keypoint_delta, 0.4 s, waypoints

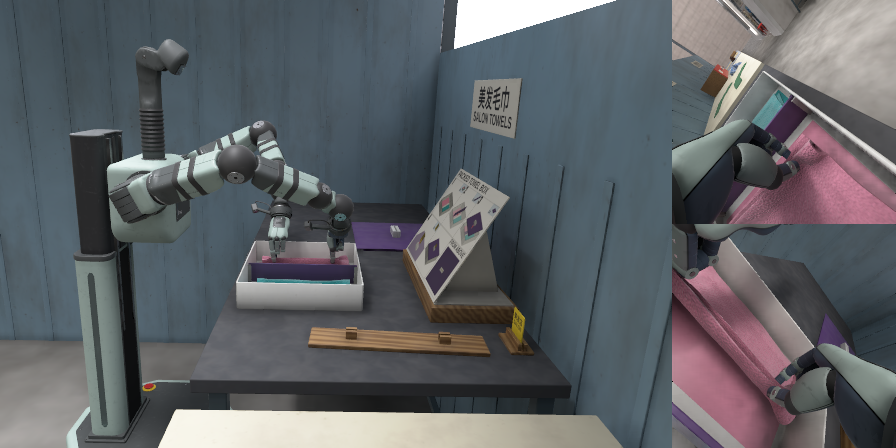R 6 477 1398, 0 100 0, -1 0 100, 0, tips 14 33 103, 14 49 105, 5 37 53, -9 36 47. L -161 478 1400, 0 100 0, -2 0 100, 0, tips 13 -35 103, 14 -51 105, 6 -38 53, -9 -36 47. Base. Camera 1329, 1 26 97, 100 -3 0

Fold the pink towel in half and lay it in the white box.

R501517483499500500499500500t501512496i502486494m500500500r500500500 L499517483501500500501500500t501489496i502515494m500500500r500500500 B500500500
